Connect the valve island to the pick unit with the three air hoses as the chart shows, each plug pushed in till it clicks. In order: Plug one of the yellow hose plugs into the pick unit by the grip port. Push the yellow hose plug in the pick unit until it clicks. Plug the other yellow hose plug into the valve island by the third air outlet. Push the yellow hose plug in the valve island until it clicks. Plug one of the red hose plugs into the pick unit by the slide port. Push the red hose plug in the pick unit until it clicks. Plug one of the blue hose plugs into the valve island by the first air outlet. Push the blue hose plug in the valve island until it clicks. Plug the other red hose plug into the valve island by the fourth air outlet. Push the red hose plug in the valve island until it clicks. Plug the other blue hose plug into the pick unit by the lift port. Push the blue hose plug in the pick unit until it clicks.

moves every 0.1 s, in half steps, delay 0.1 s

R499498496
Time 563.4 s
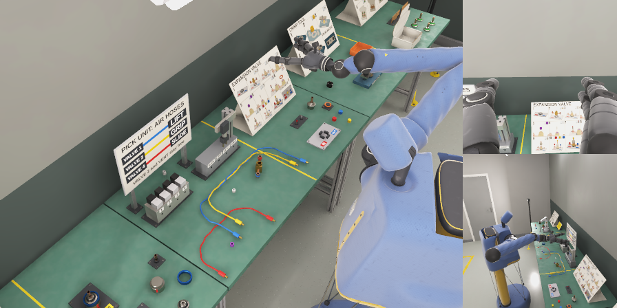C545 R558789692422509562563506578152t500408677i515590678m485590678e736770649

hold
R498496498
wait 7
R499494496
R499488496e504500501
R499480496e504492501
R499470496e504482501
R498462498e504476501
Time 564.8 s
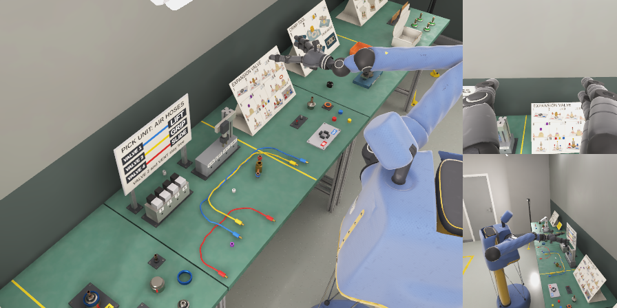C545 R558786692422509562563506578152t500408677i515590678m485590678e736768648

R498454498e504470499
R499454496e504468499
R501456496e504468501
R500456498e504468501
R498456498e504470503
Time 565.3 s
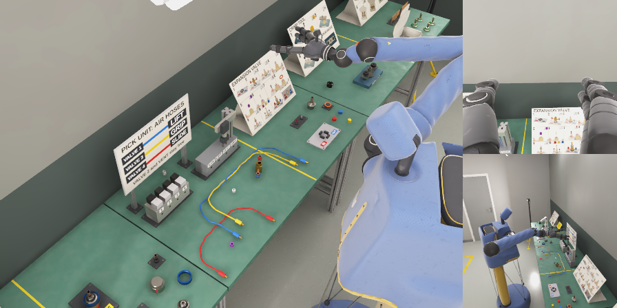C545 R559775692422509562563506578152t500408677i515590678m485590678e736757648

R498454498e504468501
R499456496e504468501
R499456496e504470503
R499456496e504468503
R498454498e504466501
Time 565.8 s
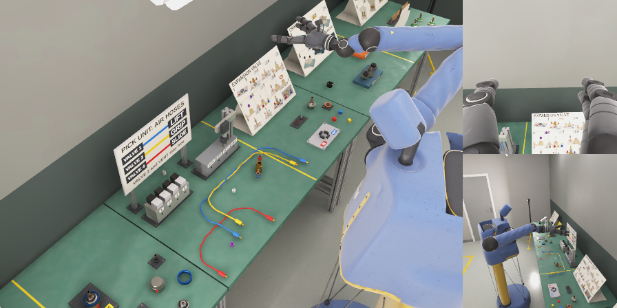C545 R558763692422509562563506578152t500408677i515590678m485590678e736746648

R498456498e504468501
R499458496e504472503
R499456496e504470503
R499454496e504466501
R498452498e504466501
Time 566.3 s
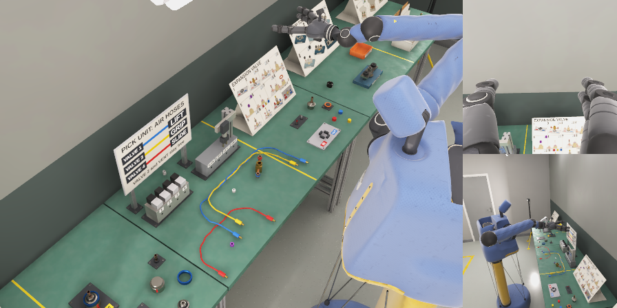C545 R558752692422509562563506578152t500408677i515590678m485590678e736734648

R499456496e504470501
R499460496e504474503
R499458496e504472503
R498454498e504468501
R498456498e504468501
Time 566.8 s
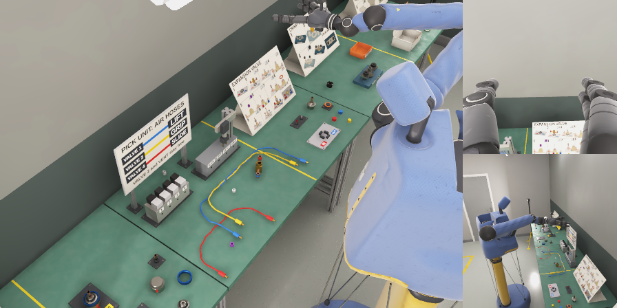C545 R558741692422509562563506578152t500408677i515590678m485590678e736723648

R499456496e504470501
R499458496e504472501
R499460496e504474501
R499462496e506476503
R499460496e506472503
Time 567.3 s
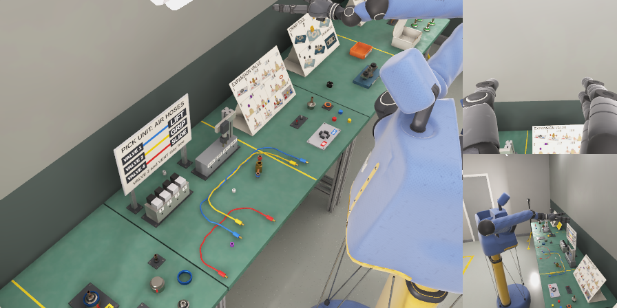C545 R558730692422509562563506578152t500408677i515590678m485590678e736712648

R498460498e506472503
R499466496e505476505
R499476496e506488503
R499484496e504498501
hold
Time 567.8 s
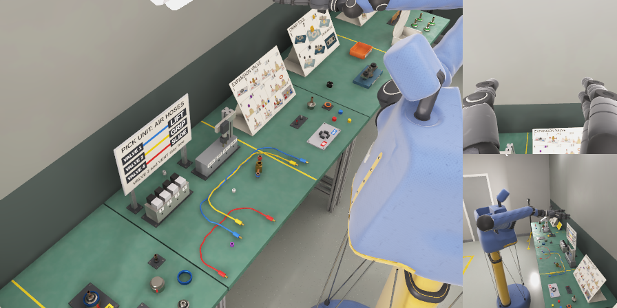C545 R558722692422509562563506578152t500408677i515590678m485590678e736703649

hold
hold
R493518507494500497500t500506500i500494500m500494500
R487542516488500496500t500512500i500488500m500488500
R482562523485498494500t500511500i500489500m500489500
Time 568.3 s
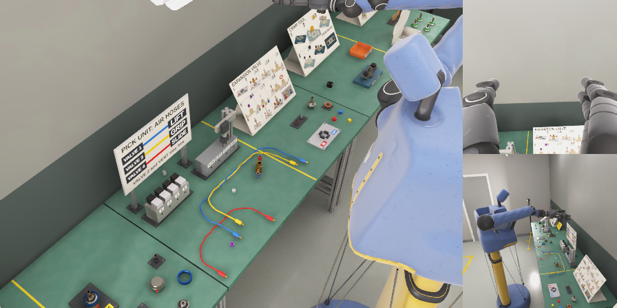C545 R558725694422512562563507577152t500412677i515586679m485586679e736702649

R479574527483498491500t500510499i500490499m500490499
R478580523481498491500t500507499i500490499m500490499
R479582519479498491500t500506500i500489500m500489500
R479580515480498489500t500506500i500488500m500488500
R480582511482498489500t500507500i500488500m500488500
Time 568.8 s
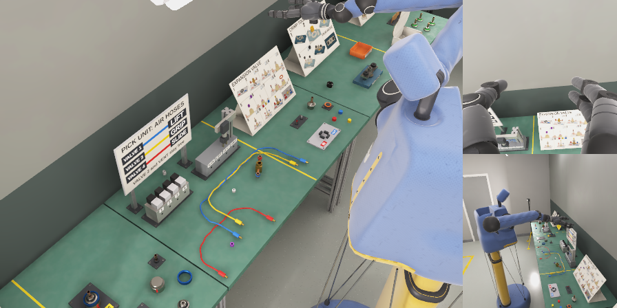C545 R552747701422528557562516577120t500426677i515569678m485569678e729705657

R479582507482498489500t500508500i500488500m500488500
R479584505482498489500t500508500i500488500m500488500
R479582503482496489500t500508500i500488500m500488500
R480584499482496489500t500509500i500488496m500488496
R483582495482498487500t500509500i500488490m500488490
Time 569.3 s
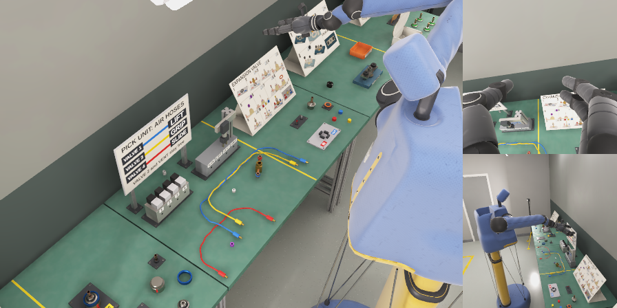C545 R546771703424544548562523575090t500438677i515550678m485550678e720707665

R483584491482496487500t500510500i500487484m500487484
R482584487482496487500t500509500i500488486m500488486e462524534
R484582487484496487500t500511494i500489492m500489492e460528534
R484582483484496487500t500512488i500490497m500490497e462526533
R487582482482496485500t500512485i500494499m500494499
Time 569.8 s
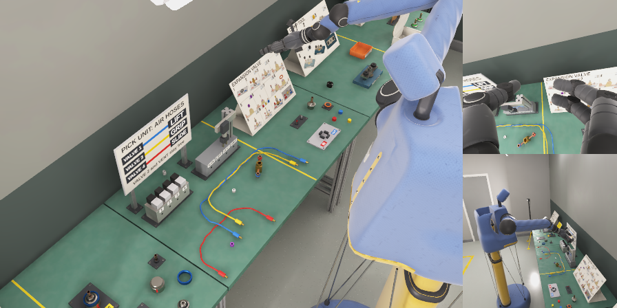C545 R541796701429560537562528573054t500454674i515531661m485531661e709712675

R487582478482496485500t500512487i500494499m500494499
R488582476484496485500t500510493i500495500m500495500
R488582472484496485500t500508497
R491580470484496485500t500506499
R493580468484496483500t500505500
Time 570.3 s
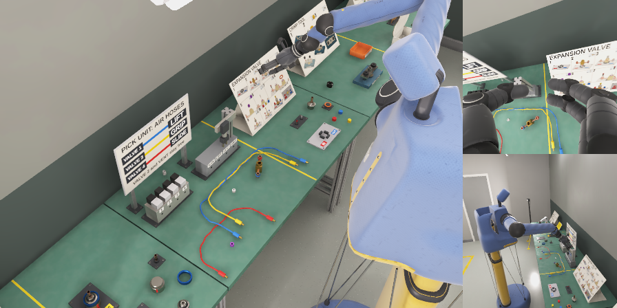C545 R538820695437574524563531571029t500470658i515522660m485522660e696720683

R495580467484494483500t500503500
R497578465484494483500t500505498i500497498m500497498
R498576463485496481500t500501500i500499500m500499500
R500578462485496481500t500503499i500497499m500497499
R502578460487494482500t500500501i500502501m500502501
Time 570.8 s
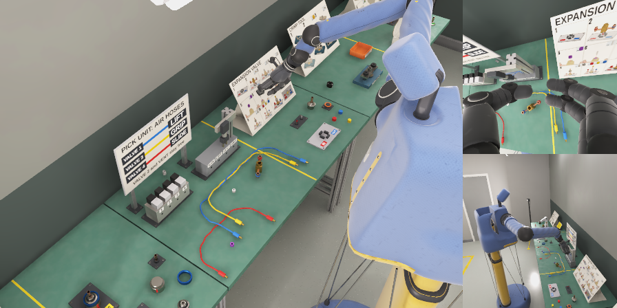C545 R536843686449585509565532569022t500476658i515521660m485521660e684731691

R507576459487494480500
R507574459487494478500t500500501
R511574457487494478500i500501500m500501500
R513574456487494478500
R517572456488496476500
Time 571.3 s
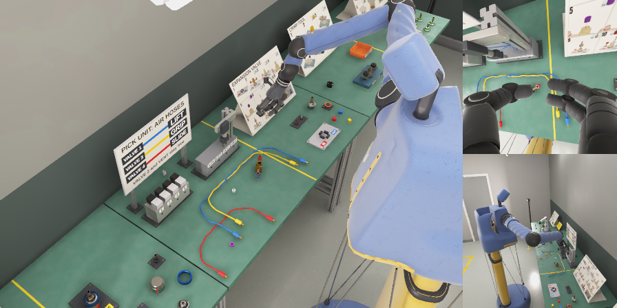C545 R539865675465594495567528569023t500476659i515522660m485522660e670746696

R519570456488496474500
R525570457488494472500
R529568456491494470500
R533566459491494468500e437570500
R537564461491494466500e432570497
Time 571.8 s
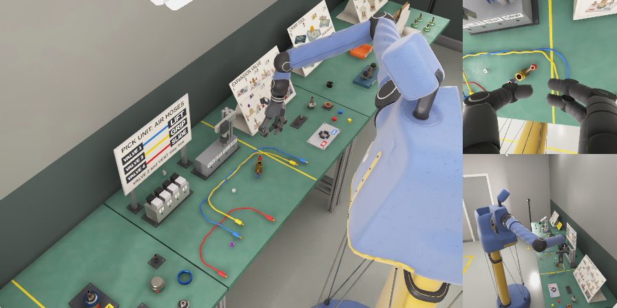C545 R546886663490598483569519570023t500476659i515522660m485522660e656764697

R542558466493494465500e428566495
R545554471496494463500e426562492
R535536481499494469500e434540494
R526520490501496478500e452526494
R521510495503498482500e460516496
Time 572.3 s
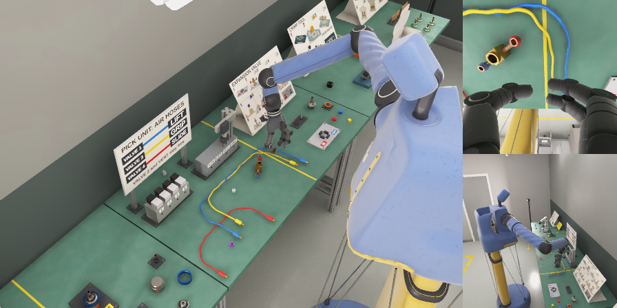C545 R556900656519596478569502572023t500476659i515522660m485522660e639779696

R523510494501498482500e460506498
R521510495501498484500e451490500
R519510495503498484500e449484500
R518506501503498484500e449478500
R520504501503498484500e445474499
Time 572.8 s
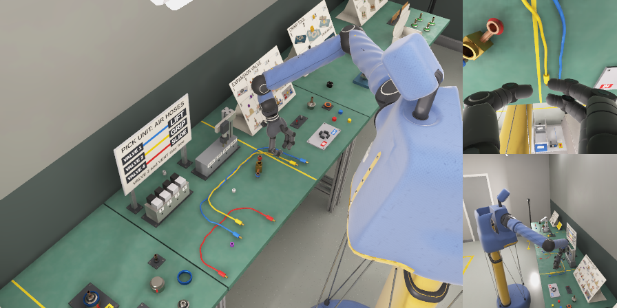C545 R562903655534592480567491573023t500476659i515522660m485522660e628778696

R520502501504498485500e448478498
R516500503504500488500e462484498
Re484498497
hold
hold
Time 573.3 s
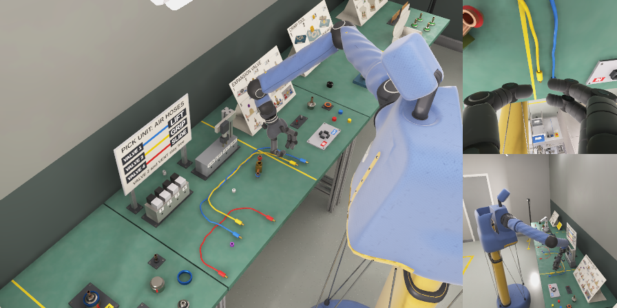C545 R566904657543589482566483573023t500476659i515522660m485522660e619773696

hold
hold
hold
R501494496
R503492494
R503494496
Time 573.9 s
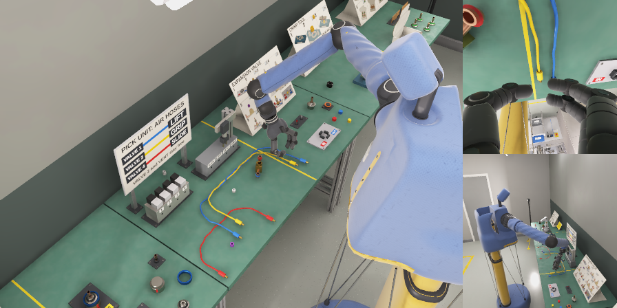C545 R566904656543589482566483574023t500476659i515522660m485522660e619773696

hold
hold
R509516493e490496500
R518536491e484494499
R524548488500502500500e484500497
R526554488e486506496
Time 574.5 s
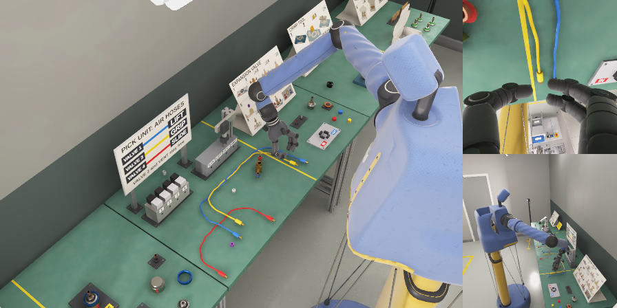C545 R568908655543588482566483574023t500476659i515522660m485522660e617772696

R522552489e488512496
R516542490
R509526493
R505512497
R500504498
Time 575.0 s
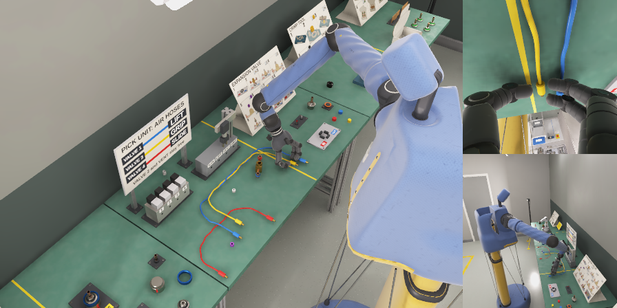C545 R572921653543588481566483573023t500476659i515522660m485522660e614775695

hold
hold
R503500496
R505502495
R505502495
hold
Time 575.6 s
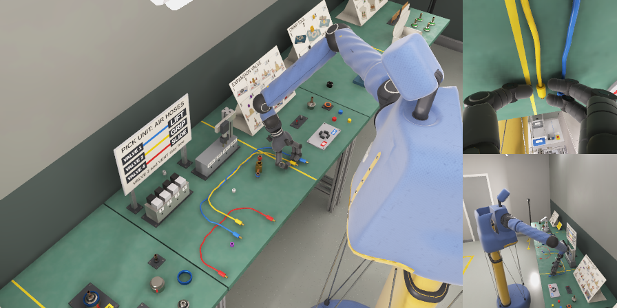C545 R572922653543589482566483573022t500477658i515522659m485522660e614775695

Rt500499501i500500501
hold
Rt500503501i500497501m500496500
R507500495t500504501i500496501m500495500
R509498495m500495500
Rt500503500i500496501m500495500
R503502496t500503500i500496501m500495500
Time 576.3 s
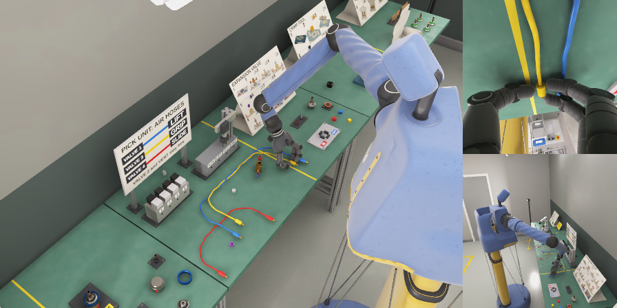C545 R573922653542589482566483573015t500481659i515519659m485518660e615775695

Rt500503500i500496501m500495500
Rt500504500m500498500
Rt500498500i500496501m500501500
Ri500496501
R503502496m500500499
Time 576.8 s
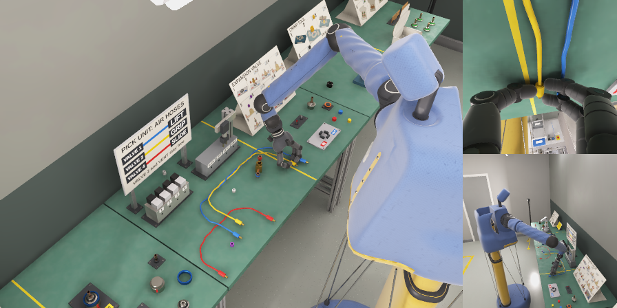C545 R573922653543589482566483573009t500484659i515516659m485515661e615775695

hold
Ri500497502
Ri500497502
R501498496t500501500i500501502
R501496496t500504498i500499500m500498499
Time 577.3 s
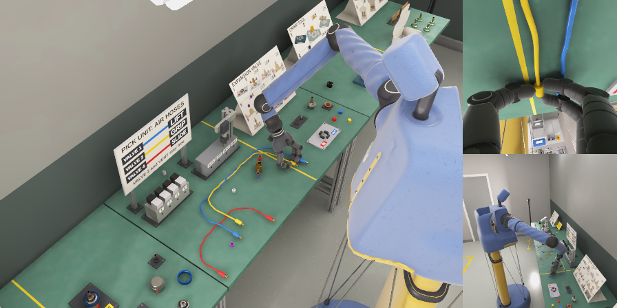C545 R573922653542589482566483573011t500481659i515513659m485515660e615775695

R501494496m500497499
R501486496t500504498
R498470498t500503499i500498499
R494458499t500503499m500498499
R484450501t500504499i500497499e489472502
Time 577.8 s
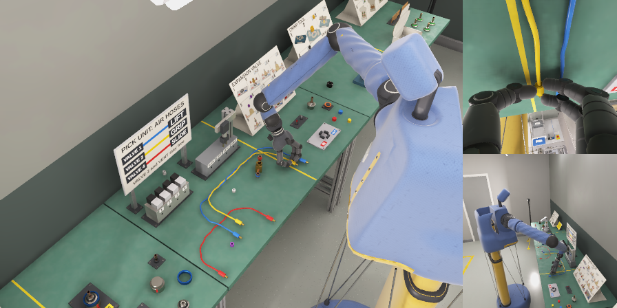C545 R573919653543589482566483573007t500484658i515513659m485513659e616774695

R473450504t500504498i500496498m500497499e480468501
R477466502t500505497i500495498e484482499
Rt500505497e492498499
R502496500t500506497i500494498m500497500
Ri500493497
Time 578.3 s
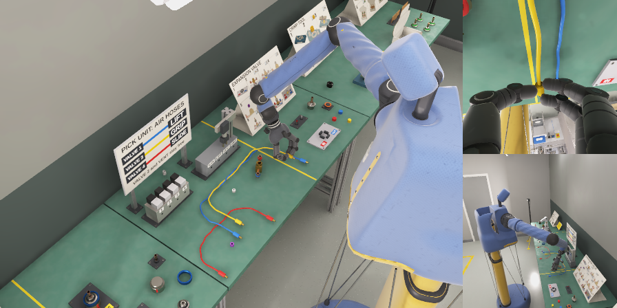C545 R568910654543589481566483573006t500484658i515513660m485511658e614768696

Rt500507496m500497499
Rt500508495i500492496m500496498
R500488498500506500500
R498472500500514498500t500510495i500491496m500496499e512486504
R496460501500528498500e517470507
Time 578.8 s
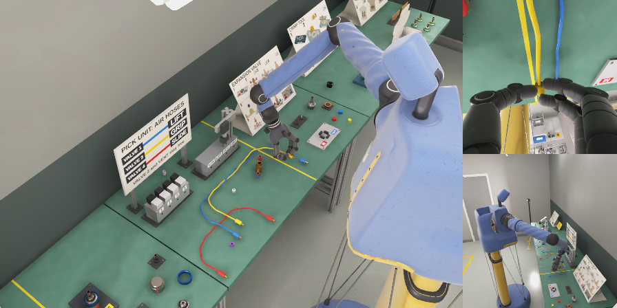C545 R568909654543588481568483572003t500485659i515513660m485508657e615768696

R491454505500544498500t500510494i500489494m500497499e541468509
R489452508500554498500t500511494i500488494m500496499e555480509
R486456512498560498500e562486508
R484462512498560500500t500511493i500487493m500497499e566488506
R482468511498560500500t500512492i500486492e566494504
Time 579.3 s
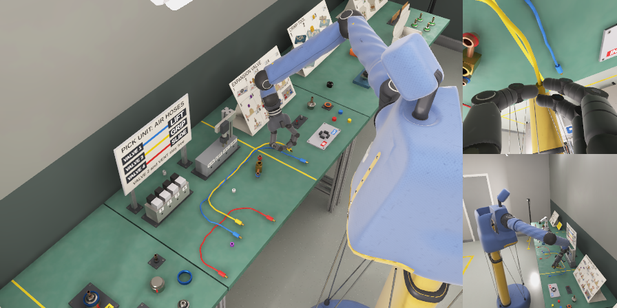C545 R565898656533588465590482538000t500486659i515514661m485504656e627761698

R478470511498560498500
R478472511498562498500i500485492m500499499
R476476510500562500500t500513492m500498499
R476480510500560500500
R476484508498560502500t500513491i500484491
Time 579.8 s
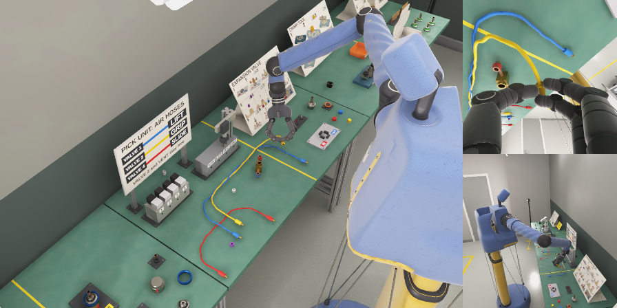C545 R558890659510587452597480483000t500486659i515514661m485502656e645759699

R474486508498562502500
R474488508498562502500t500514490i500483490m500498499
R471490505500562502500t500516490i500481490m500496499
R471496504500562502500
R472500500500560502500t500517489i500480489m500496498
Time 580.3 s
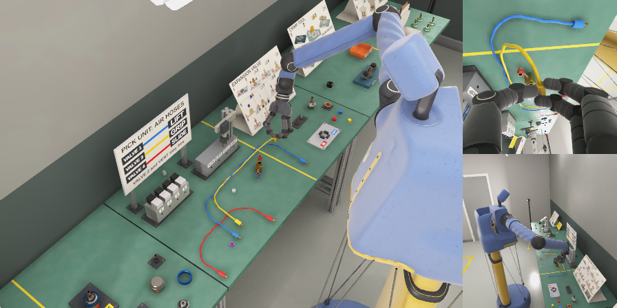C545 R550888662482587453572479434000t500487660i515514661m485501656e660756697

R472502500500560502500
R470506499500562502500
R470510495500562502500t500517487i500479487m500496496
R473514494500562502500t500519487i500477487m500494496
R473516492499562504500
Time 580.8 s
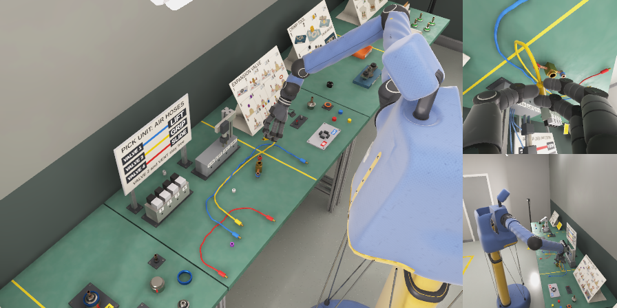C545 R541889663460586469525478406000t500487660i515515662m485500656e667755696

R473520490499562504500
R472524487502562502500
R470526485502560502500
R468528483502560502500t500519486i500476486m500494496e440522511
R468534483502560502500
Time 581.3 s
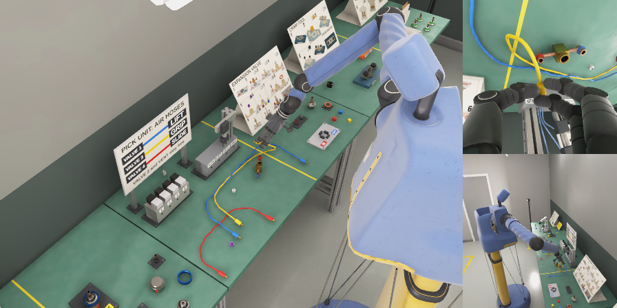C545 R532895662448585495470476408000t500488660i515515662m485500656e662758697

R458542481502556502500
R453554476502538500500
R451554478504520501500
R456548481504508501500
R472532485
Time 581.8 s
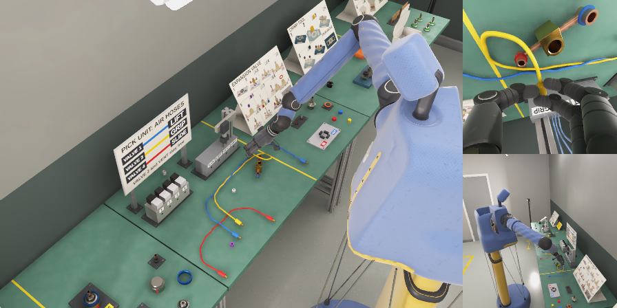C545 R521908658449585516437476427000t500488660i515515662m485500656e638768698

R489510492
R500498498500500500500t500518487i500477486m500495496
Rt500515490i500479488m500497498
Rt500511493i500482491m500500499
R494496509497502495500t500509494i500484492m500501501
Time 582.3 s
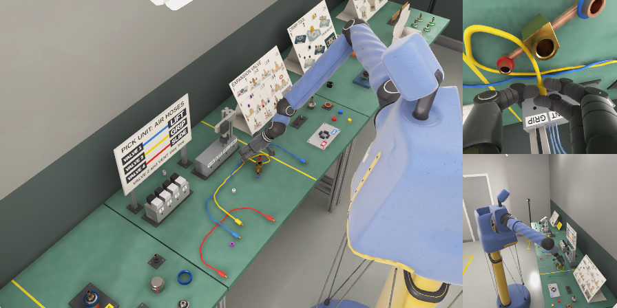C545 R517913656449584517436476427000t500488660i515515662m485500656e632771697

R485492530490508486500
R479488543488510484500t500511493i500483491m500499500
R474490547490506486500t500513492i500482490m500498499
R476492535493504491500t500515490i500481489m500497498
R483492520t500516489i500479488m500495497
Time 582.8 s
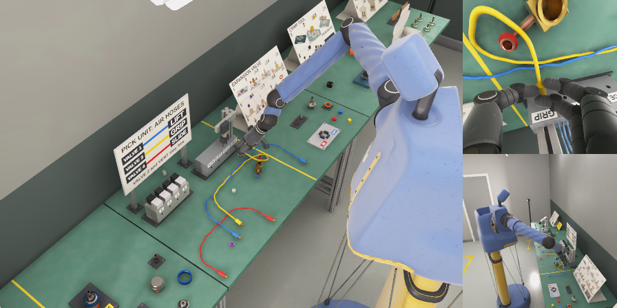C545 R512912665458590513430477432000t500487661i515514662m485501657e628770697

R491496509t500513491i500481489m500498498
R497500506502500500500t500510493i500484491m500501500
R500502502
R498502498
R495500493
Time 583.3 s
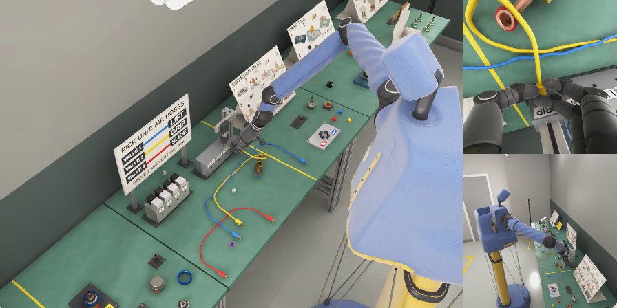C545 R510912669460591512429478433000t500487661i515514662m485501657e626770697

R495494493
R499490496t500511493i500483491m500499500
R500488500t500513492i500482490m500498499
R501492504t500512492
R503498507t500511493i500483491m500499500
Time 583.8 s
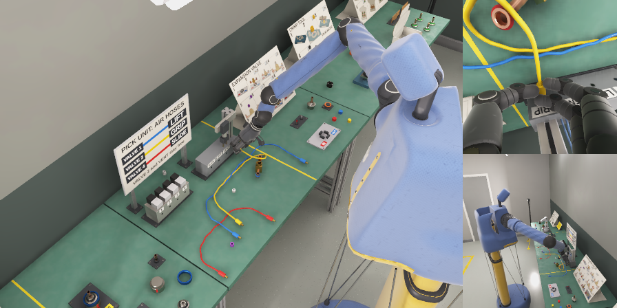C545 R509911668460591513429478433000t500487661i515514662m485501657e626770697

R501502504t500513491i500482489m500498498e494498499
R498504498t500514490i500480488m500497498
R495500495t500516489i500479488m500495497
R497494495t500514490i500480488m500497498
R496490497t500512492i500482490m500499499
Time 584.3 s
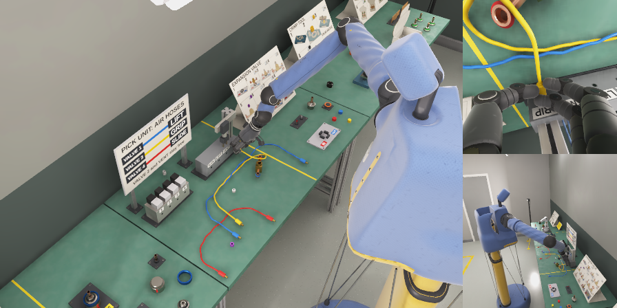C545 R509912668460591513429478433000t500487660i515514662m485500656e625769697

R498492500t500514490i500480488m500498498
R498494502t500516489i500479487m500496497
R498496502t500518487i500478486m500495496
R496498501t500520486i500476485m500493496
R493496503
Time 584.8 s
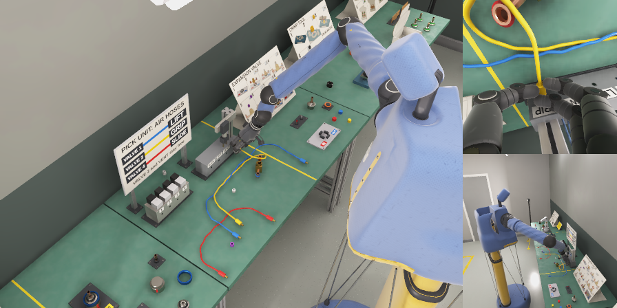C545 R509912669460591512429478433000t500487660i515514662m485500656e625769697

R491494503m500494496
R491494505
R493496503
hold
hold
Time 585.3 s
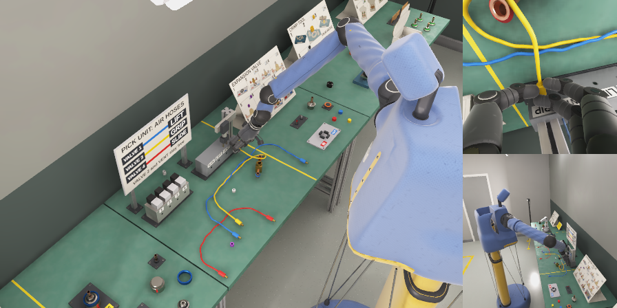C545 R508912669460591512429478433000t500488660i515514662m485499656e624769697

R496494499t500510494i500487494m500497498
R498496500t500500499i500499500m500499500
R498496500t500498500i500501500m500502500
Rt500497500i500503500m500503500
R500496498t500496500i500505500m500505500
R503496496502502502500t500493499i500508499m500515501
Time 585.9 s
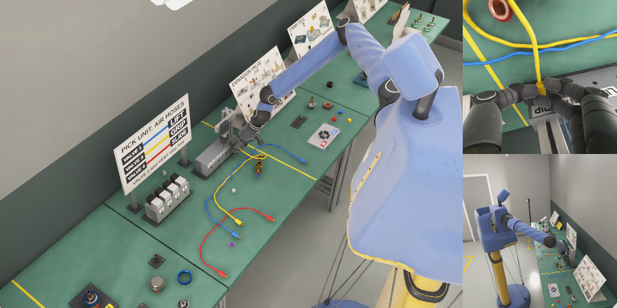C545 R508912669460591512429478433000t500485660i515515662m485500656e624769697

R505498493506512515500i500508499m500518503
R510500489509524530500i500503499m500520504
R514500488514532537500t500499499i500498499m500516504
R514500486518532539500m500505502
R512500486519528535500m500498500e493538493
